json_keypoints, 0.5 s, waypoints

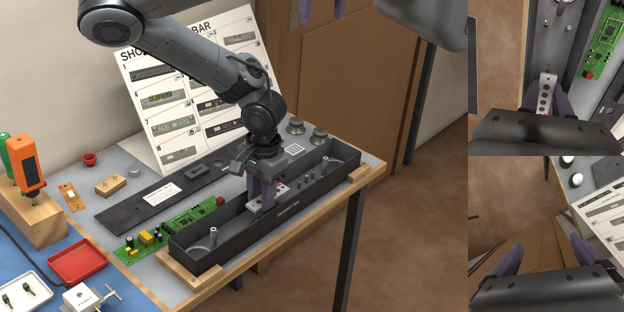R 580 -131 237, 0 0 -100, 0 100 0, 94. L 193 255 57, 0 0 -100, 96 29 0, 29. Base. Camera -614 724 835, 73 -37 -58, -45 -89 0
{"right": {"points": [579.8, -130.7, 357.3, 579.7, -187.7, 237.3, 579.8, -73.7, 237.2]}, "left": {"points": [193.6, 255.2, 177.4, 216.8, 262.0, 57.3, 170.2, 247.8, 57.4]}, "base": [0.0, 0.0, 0.000]}

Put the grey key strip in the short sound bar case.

{"right": {"points": [579.8, -130.8, 357.1, 579.8, -187.8, 237.1, 579.8, -73.8, 237.1]}, "left": {"points": [193.7, 255.8, 160.6, 203.3, 258.6, 40.6, 183.8, 252.7, 40.7]}, "base": [-0.3, 0.0, 0.001]}
